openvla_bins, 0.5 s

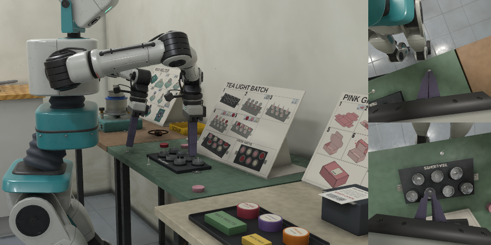R 29 100 1704, 0 98 18, -17 -17 97, 13. L -209 81 1898, -19 97 12, -25 -17 95, 0. Base. Camera 1242, -1 -98 -18

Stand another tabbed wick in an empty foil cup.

108 117 126 128 128 128 33 129 126 128 128 128 128 1 128 128 128
